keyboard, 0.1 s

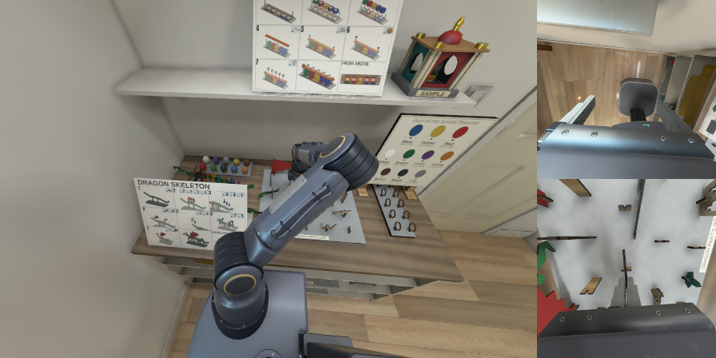R 129 669 513, 0 100 0, -1 0 -100, 3. L -450 438 -222, 0 100 0, 7 0 100, 110. Base. Head -86 49. Camera 761, 0 76 65, 100 0 0

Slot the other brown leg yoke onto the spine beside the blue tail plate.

R> a11 r12 w1 q4 x3
